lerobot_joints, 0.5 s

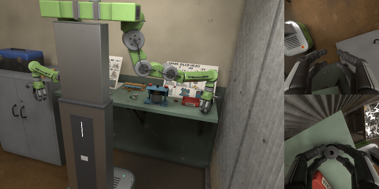R joints 61 20 47 24 145 109 -71, 338 -662 21, 0 0 -100, -90 43 0, 26, tips 19 -21 146, 18 21 146, -18 20 146, -18 -21 146. L joints 80 -18 52 66 136 125 -54, 146 570 -11, 0 0 -100, 34 94 0, 24, tips 19 20 146, 18 -20 147, -18 -20 147, -18 19 147. Torso joints 734. Base. Camera -989 -559 626, 89 25 -37, 28 -96 4
{"right_j1.pos": 61.0, "right_j2.pos": 19.6, "right_j3.pos": 46.9, "right_j4.pos": 23.6, "right_j5.pos": 144.8, "right_j6.pos": 109.5, "right_j7.pos": -71.0, "right_grip.pos": 21, "right_thumb_x.pos": 18.5, "right_thumb_y.pos": -21.2, "right_thumb_z.pos": 146.4, "right_index_x.pos": 18.4, "right_index_y.pos": 21.1, "right_index_z.pos": 146.3, "right_middle_x.pos": -18.4, "right_middle_y.pos": 19.9, "right_middle_z.pos": 146.4, "right_ring_x.pos": -18.4, "right_ring_y.pos": -20.9, "right_ring_z.pos": 146.5, "left_j1.pos": 80.2, "left_j2.pos": -17.9, "left_j3.pos": 51.8, "left_j4.pos": 66.4, "left_j5.pos": 136.4, "left_j6.pos": 124.9, "left_j7.pos": -54.1, "left_grip.pos": 19, "left_thumb_x.pos": 18.7, "left_thumb_y.pos": 19.8, "left_thumb_z.pos": 146.4, "left_index_x.pos": 18.4, "left_index_y.pos": -19.8, "left_index_z.pos": 146.6, "left_middle_x.pos": -18.4, "left_middle_y.pos": -19.6, "left_middle_z.pos": 146.6, "left_ring_x.pos": -18.4, "left_ring_y.pos": 19.3, "left_ring_z.pos": 146.8, "t1.pos": 734.3, "forward.pos": 0.0, "left.pos": 0.0, "turn_left.pos": 0.0}

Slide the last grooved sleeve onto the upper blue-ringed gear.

{"right_j1.pos": 58.8, "right_j2.pos": 13.2, "right_j3.pos": 57.0, "right_j4.pos": 25.5, "right_j5.pos": 140.4, "right_j6.pos": 117.7, "right_j7.pos": -73.7, "right_grip.pos": 4, "right_thumb_x.pos": 18.3, "right_thumb_y.pos": -9.0, "right_thumb_z.pos": 141.2, "right_index_x.pos": 18.4, "right_index_y.pos": 2.7, "right_index_z.pos": 139.1, "right_middle_x.pos": -18.4, "right_middle_y.pos": 2.0, "right_middle_z.pos": 139.2, "right_ring_x.pos": -18.4, "right_ring_y.pos": -3.0, "right_ring_z.pos": 139.3, "left_j1.pos": 80.2, "left_j2.pos": -17.7, "left_j3.pos": 51.7, "left_j4.pos": 66.3, "left_j5.pos": 136.4, "left_j6.pos": 124.8, "left_j7.pos": -54.1, "left_grip.pos": 19, "left_thumb_x.pos": 17.9, "left_thumb_y.pos": 20.0, "left_thumb_z.pos": 146.6, "left_index_x.pos": 18.4, "left_index_y.pos": -19.9, "left_index_z.pos": 146.4, "left_middle_x.pos": -18.4, "left_middle_y.pos": -19.7, "left_middle_z.pos": 146.9, "left_ring_x.pos": -18.4, "left_ring_y.pos": 19.7, "left_ring_z.pos": 147.1, "t1.pos": 734.3, "forward.pos": 0.1, "left.pos": 0.2, "turn_left.pos": 0.0}
